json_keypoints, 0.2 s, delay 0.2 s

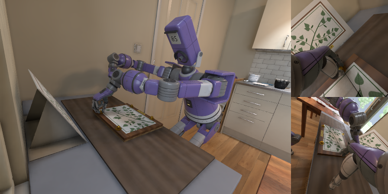R 481 -333 130, 0 0 -100, 36 93 0, 96, tips 15 -11 123, 24 105 124, 6 105 125, -10 40 66. L 633 -134 47, -3 1 -100, -100 9 3, 9, tips 15 -33 124, 25 -58 126, 6 -55 124, -10 -43 56. Base. Camera 838 597 383, -54 -79 -30, -84 54 11
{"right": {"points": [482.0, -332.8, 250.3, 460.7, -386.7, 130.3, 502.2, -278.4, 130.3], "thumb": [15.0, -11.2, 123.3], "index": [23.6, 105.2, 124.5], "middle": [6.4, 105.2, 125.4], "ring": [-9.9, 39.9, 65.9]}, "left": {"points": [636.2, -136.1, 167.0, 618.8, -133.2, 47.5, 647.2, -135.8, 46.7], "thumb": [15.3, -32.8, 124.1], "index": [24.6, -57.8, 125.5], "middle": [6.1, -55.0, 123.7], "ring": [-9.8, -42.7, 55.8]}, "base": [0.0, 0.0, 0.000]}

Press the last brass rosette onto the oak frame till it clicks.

{"right": {"points": [482.0, -332.9, 250.1, 460.7, -386.8, 130.0, 502.2, -278.5, 130.1], "thumb": [15.1, -11.3, 123.6], "index": [23.5, 105.4, 124.8], "ring": [-9.9, 39.9, 66.0]}, "left": {"points": [636.1, -135.6, 185.9, 615.7, -132.3, 66.5, 649.5, -135.4, 65.4], "thumb": [15.2, -30.5, 124.4], "index": [24.5, -60.6, 125.5], "middle": [6.1, -57.5, 124.1]}, "base": [0.1, 0.0, 0.000]}
